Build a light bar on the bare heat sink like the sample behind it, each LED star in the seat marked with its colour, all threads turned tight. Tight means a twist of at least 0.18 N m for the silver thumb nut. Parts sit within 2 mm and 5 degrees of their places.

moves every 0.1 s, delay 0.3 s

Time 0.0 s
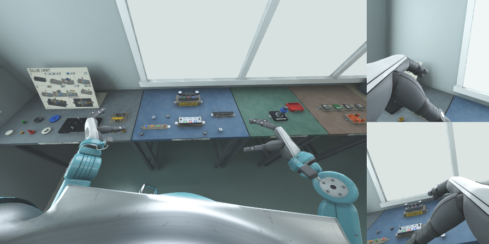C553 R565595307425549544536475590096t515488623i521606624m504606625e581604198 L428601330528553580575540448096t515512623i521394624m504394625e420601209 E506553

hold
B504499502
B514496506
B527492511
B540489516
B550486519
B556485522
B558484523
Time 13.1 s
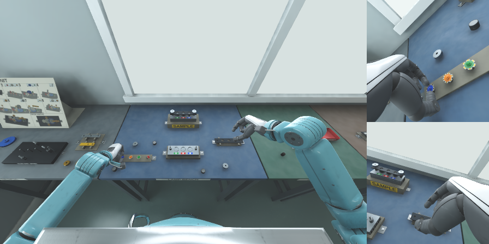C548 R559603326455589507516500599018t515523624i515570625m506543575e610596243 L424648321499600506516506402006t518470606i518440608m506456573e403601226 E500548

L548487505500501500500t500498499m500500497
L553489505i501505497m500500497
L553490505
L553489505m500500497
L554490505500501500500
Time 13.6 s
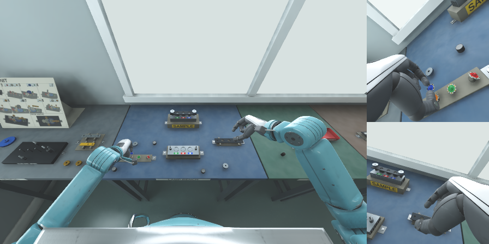C548 R559603326455589507516500599018t515523624i515570625m506543575e610596243 L440640323499600506516506401005t518468606i518439609m506456568e408604231 E500548

L554490505
L553490505e530502526
L553490505500501499500e519496535
L553492505e515491539
L553496505e524491534
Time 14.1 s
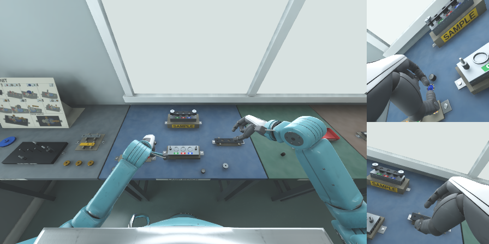C548 R559603326455589508516500599018t515523624i515570625m506543575e610596243 L472634326499600506515506401005t518468606i518439608m506456565e432611245 E500548

L553499505500501500500e534493523
L553502505e540494515
L544502504e532493513
L531502503e519492514
L517501502e508494511
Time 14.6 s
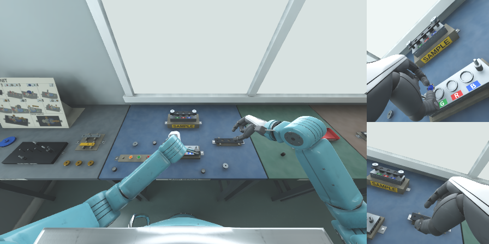C548 R559603326455589508516500599018t515523624i515570625m506543575e610596243 L498632328499600506514506401005t518468606i518439608m506456565e443608258 E500548

L507501500e502497505
Lt499500499i500504498
Lm500500502
hold
Li501503498m500500503
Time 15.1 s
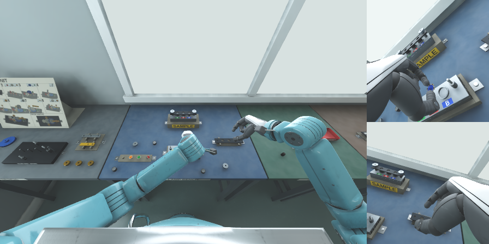C548 R559603326455589508516500599018t515523624i515570625m506543575e610596243 L510633329499600506513506401005t518468606i518439608m506456565e452604264 E500548

R499501499 L501501500
R495509493 L503507501e499498505
R489518485 L506513502e498496508
R483529478 L504515502e499498505
R478536472 L502514501
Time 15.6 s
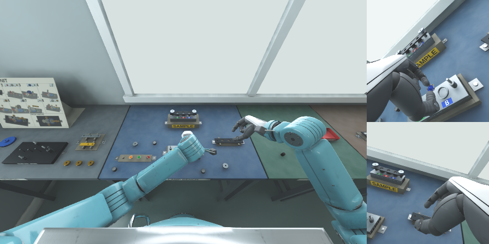C548 R558603326455589508516500599018t515523624i515570625m506543575e610596243 L510633329499600506513506401006t517469606i518440608m506456568e452604264 E500548

R477540469 L500512500
R477540469 L500508500
R477540470 L500504500
R478537471 L500501500500499500500
R483528477
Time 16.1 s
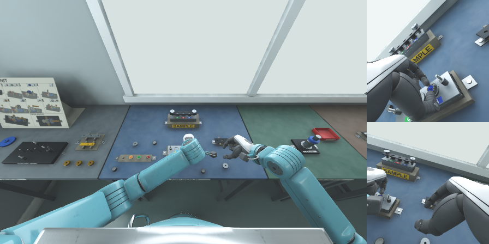C548 R547623311455589508516500599018t515523624i515570625m506543575e602602223 L511640330499600506513506401006t517469606i518440608m506456568e452604265 E500548

R489519485500499500500 L500500500500500500500
R495510493
R498503498
hold
hold
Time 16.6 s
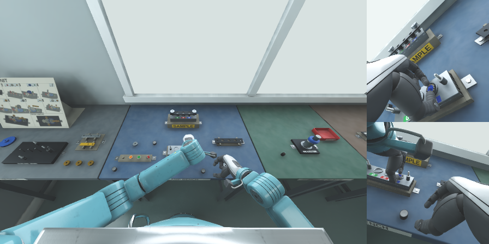C548 R539636300455589507515500599018t515523624i515570625m506543575e596603211 L511641330499600506514506401006t517469606i518440608m506456568e452604265 E500548

Lt500499500i500502499
Lt500499500i500501500
Lt500501500i500499500
Lt500502500i500498500
Lt500503500i500497500
Lt499505501i499494500m500500501
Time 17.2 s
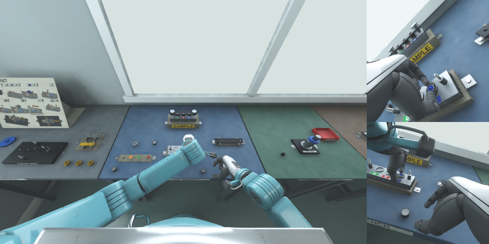C548 R539636300454589507516500599018t515523624i515570625m506543575e596603211 L511641330499600506514506401006t517469606i518439608m506456568e452604265 E500548

Lt499505500
hold
Li500498500m500500501
Lt501499500m500500503
R499501501 L500498500m500500504
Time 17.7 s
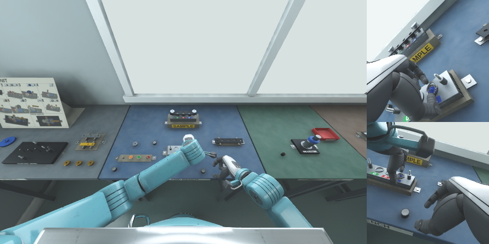C548 R539636300454589507516500599018t515523624i515570625m506543575e596603211 L511641330499600506514506401014t517475607i518434608m506456569e452604265 E500548

R495504502 L500491500m500500504
R489507504 L498483500500500501500t500499500
R484511505 L489477498499499503500m500500502
R481514506 L477478496499498507500
R484515505 L464487493498497511500e484499505
R488514503 L456496492497496514500e479499504
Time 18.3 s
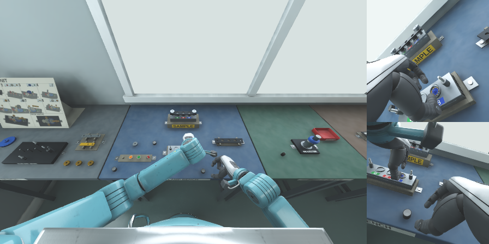C548 R537637301455589507516500599018t515523624i515570625m506543575e593605212 L511637330499600506514506401014t517474606i518432608m506456573e452603266 E500548

R492511502 L453501492497495515500e477500501
R495507501 L452503492497495515500e477500499
L452505491496495515500e476500498
L452507491496495515500
L453508492496496515500
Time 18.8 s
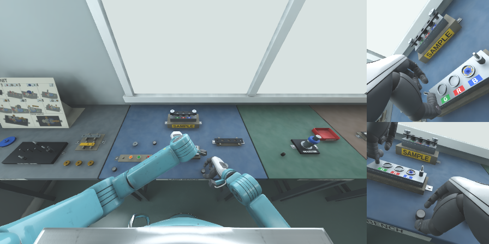C548 R529645303455589507515500599018t515523624i515570625m506543575e586608213 L491631326479598502519506402014t517474606i518432608m506456574e443603267 E500548

L457508493496496514500
R500501500 L468506494497497510500
L479504496498498507500
R500500500 L490502498
L497501500
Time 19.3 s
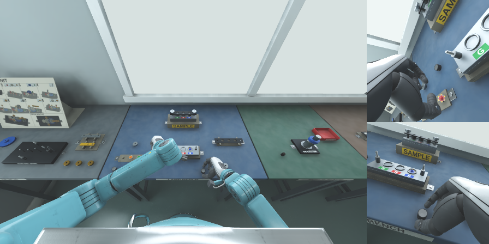C548 R529645304454589507515500599018t515523624i515570625m506543575e585608213 L465634321454589493525506403014t517474606i518432608m506456574e431603266 E500548

hold
hold
Rt500504500i500497500
Rt500505500i500495500
Rt500505500i500495500
Rt500505500i500495500
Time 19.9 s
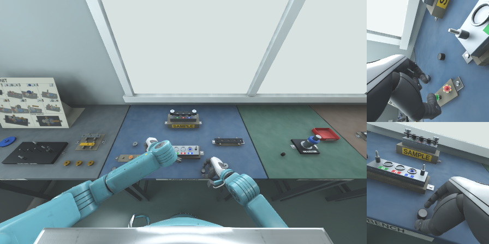C548 R529645304454589507516500599018t515524624i515570625m506543575e585608213 L459635320449585491526505404014t517474606i518432608m506456574e428603265 E500548

Rt500504500i500495500
Rt500504500i500495500
Rt500502500
Rt500503499i500496499m500500499
Rt500508497i501492497m500500497
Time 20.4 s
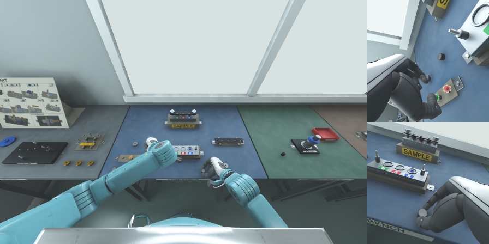C548 R529645304454589507516500599008t515530625i515563626m506543575e585608213 L459635320449585491526505404014t517474606i518432608m506456574e428603265 E500548

hold
R500498500t500509498i501492498m500500497
R499489502t501509498m500500497
R497478508m500500497
R492470522500498500500m500500497
R488467536500496500500
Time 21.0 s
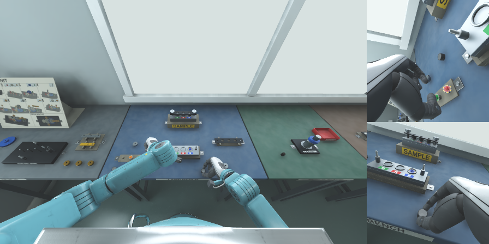C548 R529645303454589507516500599007t515531624i515561625m506544572e585608213 L460635320449586491526505404014t517474606i518432608m506456574e428603265 E500548

R486468544500495500500i501491497m500500497
R485472545500495500500
R487484538500496500500
R491495528500497500500m500500497
R496500514
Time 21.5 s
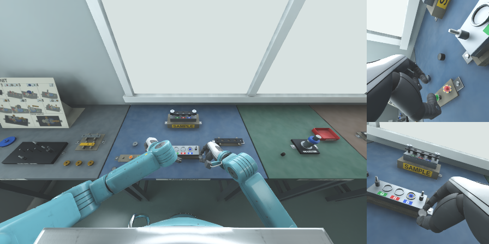C548 R523629319454589505510500599007t515531624i515561626m506544567e580611237 L460635320449585491526505404014t517474606i518432608m506456574e428603265 E500548

R499500504
Ri501492498m500501498
hold
hold
R498501500 L500501500i500501500
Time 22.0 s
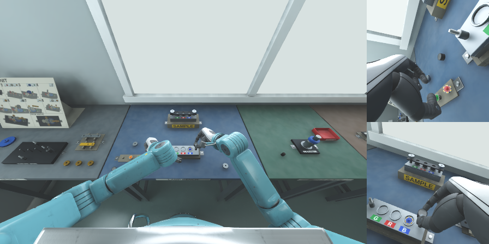C548 R520626329454589503506500600007t515531624i515561625m506544564e578610246 L460635320449586491526505404014t517474606i518432608m506456574e428603265 E500548

R490505500500499500500e498500503 L500509502499500502500t500499499i500502499
R483510501e498499506 L499518503498501505500t500496499i500504499m500500497
R485517501e502498505 L498524503498501505500t500499500i500501500m499500500
R491520501e502499500 L496525503499501505500t500497499i500503499m500500498
R496518500 L494520501t500501500i500499500m500500502
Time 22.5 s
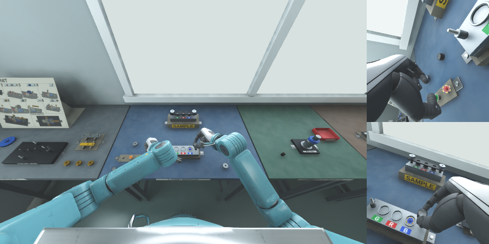C548 R518627329454589503506500600007t515531624i515562626m506545563e577610246 L459637321448585490526505404013t517473606i518433608m506456574e428603265 E500548

R499513500 L494513500
L496506499
R500502500 Lt500501501
L500500500
hold
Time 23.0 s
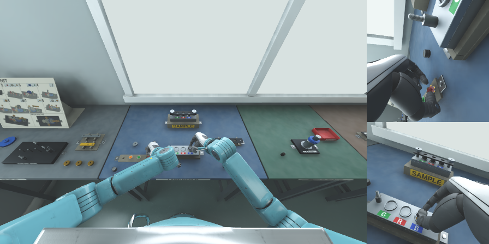C548 R514636330454589503506500600007t515531624i515561626m506545563e577610246 L457648322442581489525505403011t517472606i518434607m506457574e429604263 E500548

Rt500506498i501494498 Lt500498500i500502500
Rt500502500i500498500 Lt500495500i500504501
Rt500499500i500501500 L499500501
Rt500499500i500501500 Li500505500
Rt500498500i500502500 Lt500502500i500501500
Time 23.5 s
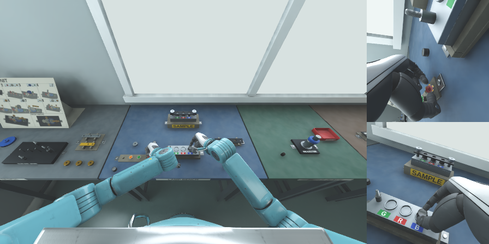C548 R514636330454589503506500600008t515531624i515561626m506545563e577610246 L457648321442581490525505403011t517472606i518435607m506457574e429604263 E500548

Rt500498500i500502500 Lt500500499i500503498m500500499
Rt500495500i500506500m500500502 Lt501499498i501503498m500500497
Rt500497500i500505500
Ri500503500m500499507 Lt501497499i501503499m500500497
R500500500m500500506 Lm500500497
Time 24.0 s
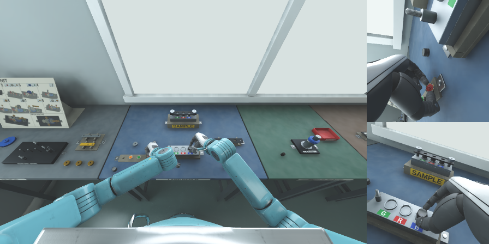C548 R514636330454589503506500600011t515528624i515564626m506545563e577610246 L456648322442581490525505403007t517470607i518438608m506457574e429604263 E500548

R500498500 L500499500m500500497
R500491500m500501503 L500494500t500497499m500500497
R503483501 L502488500500501499500i500503500m500500497
R515480504500499501500m500500502 L510483502501501496500i500503500m500500497
R529484507m500500502 L520481503502502492500t500498500m500500497
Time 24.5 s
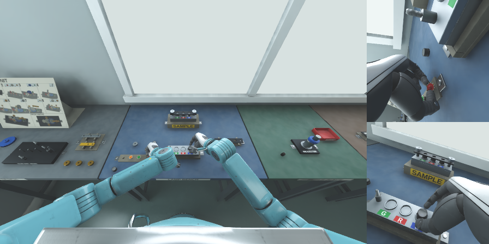C548 R514636330454589503506500600016t515525624i515568626m507545570e577610246 L456647322442581490525505403004t518468606i519440607m506457569e429604263 E500548

R542494510500499501500 L528482505503503489500t500497501i500503501m500500508
R549502511500499501500 L531484506503503487500i500503501
R551506512500499501500m500499501 L531485506503503487500t499497501i500504501
R533504508500499501500 L520491503502502492500t499497501i500505500
L507497501501500497500
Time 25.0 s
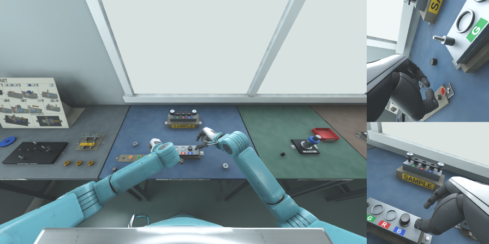C548 R525629332453588502505500600016t515525624i515568626m507545572e585608248 L464640323451587493522505403000t518465605i519444607m506457567e431603265 E500548

Rm500500501 Lt500496500i500502500
R500500500 L499500500500500500500t501500500i500497500
R508501502t500494500i500506500 L498500499500501498500t500506500i499491500
R519502504t500492500i500508500 L493501498501501496500t500512501i498487499
R532504507500499501500 L486502496502501492500t499512500i498487499
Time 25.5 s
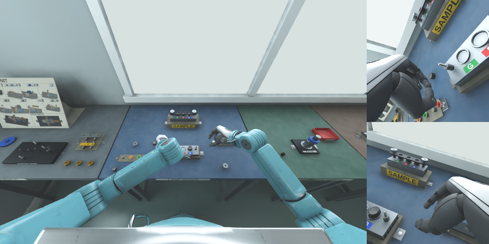C548 R539630335452588502503500600016t515525624i515568626m507544574e595604247 L473636325462592497521505402000t517461607i519448608m506457574e434604265 E500548

R543505510 L481503494502501489500t500508500i499492500
R550506512500499502500 L478503494503501487500t500504499
R552506513 L476504494503502486500
R552506512500499501500 L476504494503502486500
R550506512500499501500 L478503494503501487500
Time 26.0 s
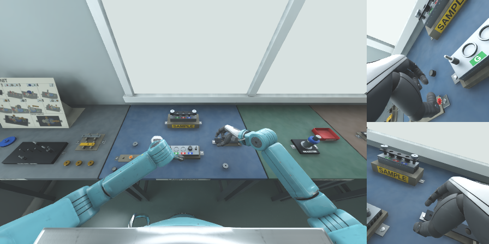C548 R551632338451587501502500600027t515518624i515576626m507544574e602600247 L468636323472596500520505402012t517472607i517434607m506456575e426605260 E500548

R542505510 L482502495502501490500
R529504507500500501500 L488502496501501493500
R516502504 L494501498501501496500
R506501501
hold
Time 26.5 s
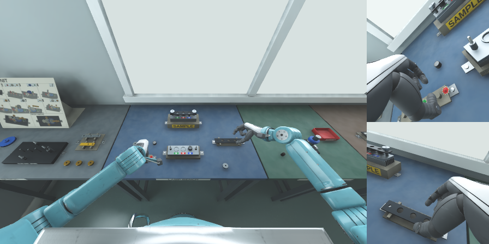C548 R579635345449586500500500600028t515518624i515576626m507544574e613592249 L457638320497600505518506402014t517474606i517433608m506456575e406601246 E500548

L500500500
hold
L503505502e502500503
L508512505e507503505
L510518506e511506504
L510523506e513507502
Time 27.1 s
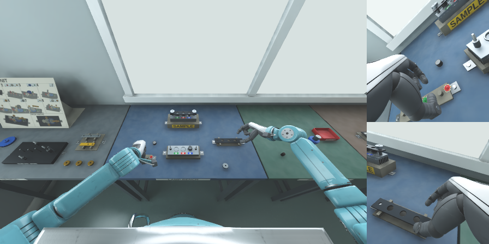C548 R582635345449586500501500600028t515518624i515576626m507544574e613592249 L456638320499600506517506402014t517474606i517433608m506456575e405601245 E500548

L507521504e510505500
L503515502e506502499
L501509500e502501499
L500504500500499500500
hold
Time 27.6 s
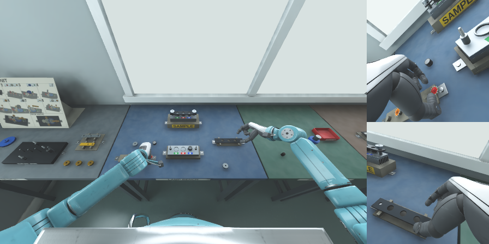C548 R582635345449586500501500600028t515518624i515576626m507544574e613592249 L461648323499600506518506402014t517474606i517433608m506456575e410603246 E500548

hold
hold
L499502501
Lt501500502
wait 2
Lt501495501i501505500
L499502500t501495500
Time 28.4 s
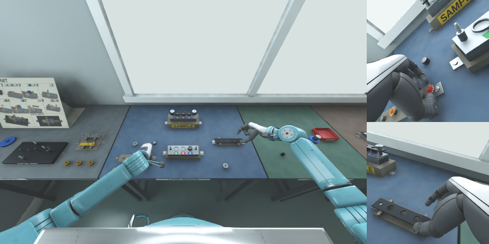C548 R582635345449586500501500600028t515518624i515576626m507544574e613592249 L461650323499600506518506402014t517474606i517433608m506456575e411604247 E500548

Li501505500
Li500505500
Li500505500
Li500503500
Lt500501500i500502499m500500499
Lt500499499i501503498m500500497
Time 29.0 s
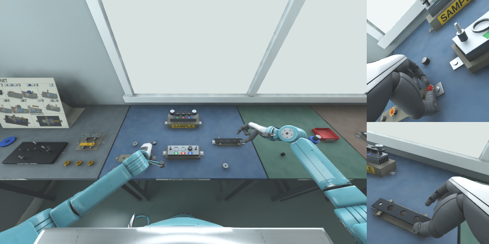C548 R582635345449586500501500600028t515518624i515576626m507544574e613592249 L461650323499600506518506402006t518469606i518438608m506456575e411604247 E500548

L499499499
L499495499t500497499i501505498m500500497
L504488501m500500497
L512481502
L523476504500501500500m500500497
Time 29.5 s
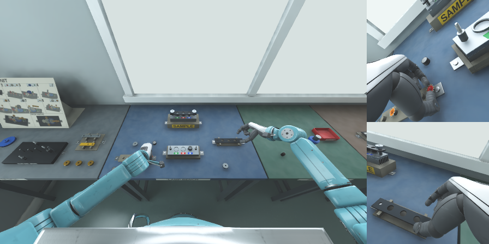C548 R582635345449586500501500600028t515518624i515576626m507544574e613592249 L461650323499600506518506402006t518470606i518440608m506456572e411604246 E500548

L536473507m500500497
L544473508500501500500t500499499i501504498m500500497
L546473508500501500500m500500499e538501527
L547480508500502500500e539499526
L549492509i500504498m500500501e541498521
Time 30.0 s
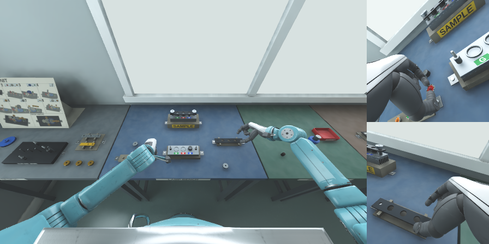C548 R582635345449586500501500600028t515518624i515576626m507544574e613592249 L473638325499600506517506402006t518469607i518439609m506456567e422606255 E500548

L544501507500501500500
L532503506
L519502503
hold
hold
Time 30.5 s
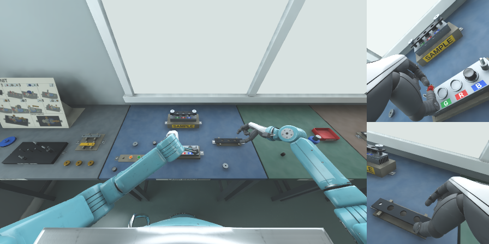C548 R582636345449586500501500600028t515518624i515576626m507544574e613592249 L496632329499600506515506401006t518469607i518439608m506456567e441605264 E500548

L499501500
hold
L502503501500501500500
L507508501
L509513501
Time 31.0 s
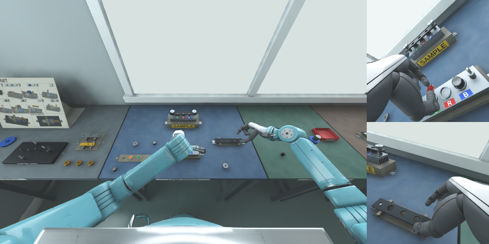C548 R582635345449586500501500600028t515518624i515576626m507544574e613592249 L500632330499600506515506401006t518469607i518439608m506456567e443605265 E500548

L506517500
L502516500
L500512500
L500507500
hold
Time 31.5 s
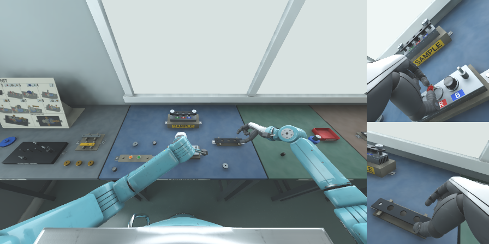C548 R582636345449586500501500600028t515518624i515576626m507544574e613592249 L502638330499600506514506401006t518469607i518439608m506456567e445605264 E500548

hold
Lt499499499i500503499
Li500501500
Lt500501500i500499500
Lt500502500
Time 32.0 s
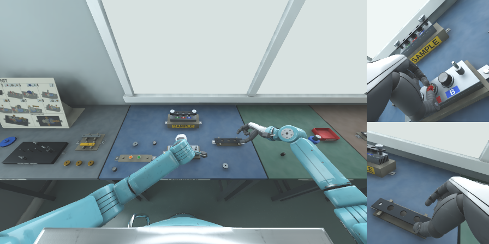C548 R582635345449586500501500600028t515518624i515576626m507544574e613592249 L503641330499600506514506401006t518469607i518439609m506456567e445606263 E500548

Lt501503501i500498500
Lt500503500i499497500
Lt500506501i499492500m500500501
Lt499506501i499494499m500500504
Lt499504500i500497499m500500505
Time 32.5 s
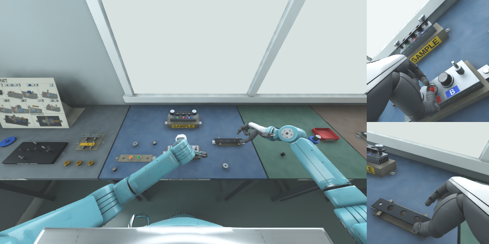C548 R582636345449586500501500600028t515518624i515576626m507544574e613592249 L503641330499600506514506401008t518470606i518439608m506456567e445606263 E500548

Lt499501499m500500505
L500499500t500498499
L500490500
L497481500t500498500m500500501
L484479497
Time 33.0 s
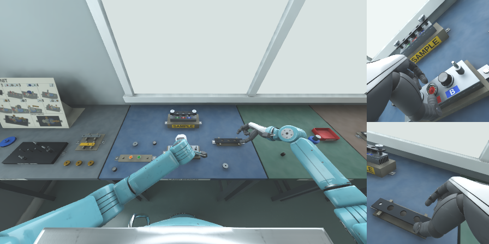C548 R582635345449586500501500600028t515518624i515576626m507544574e613592249 L503641330499600506514506401017t517476607i517432608m506457572e445606263 E500548

L468483494e472501498
L454492492500499500500e460501491
L447501491e454501484
L444505490e452498479
L444505490499499500500e451494477
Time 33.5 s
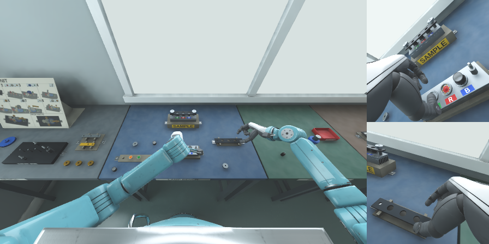C548 R582635345448586500501500600028t515518624i515576626m507544574e613592249 L496633329499600506514506401014t517474606i517432608m506457574e439605263 E500548

L444505490e452490476
L444506490500499500500e452486475
L444505490e454481474
L447504490500498501500e458478476
L459504492
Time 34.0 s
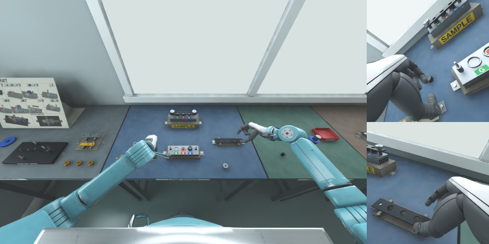C548 R582635345448586500501500600028t515518624i515576626m507544574e613592249 L466634324500600506516506401014t517474606i517432608m506457574e413603252 E500548

L472503495
L486501498
L495500500
hold
hold
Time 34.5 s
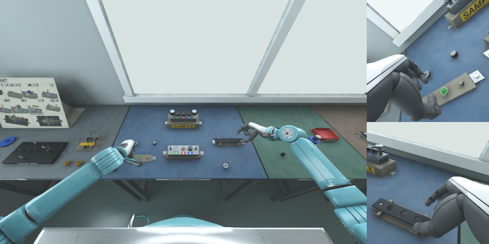C548 R582635345448586500501500600028t515518624i515576626m507544574e613592249 L442637319499600506517506402014t517474606i517432608m506457574e394594241 E500548

L505507502
L509515504
L511521505
L510522505
L506519503
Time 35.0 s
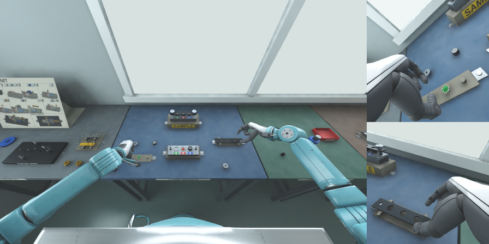C548 R582635345449586500501500600028t515518624i515576626m507544574e613592249 L442639320499600506518506402014t517474606i517432608m506457574e394594241 E500548

L502513502
L501507500
L500502500
hold
hold
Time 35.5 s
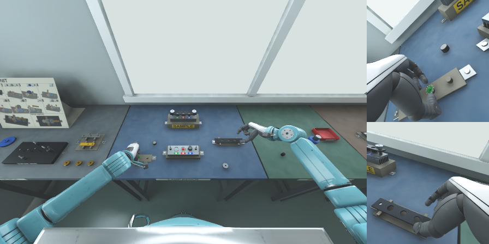C548 R582635345449586500501500600028t515518624i515576626m507544574e613592249 L446648321499600506518506402014t517474606i517432608m506457574e400598241 E500548

hold
Lt500498500i500503500
Lt500496500i500505500
L499500500
Lt501496500i501505500
Li501505500
Li501505500
Lt500502499i500501499
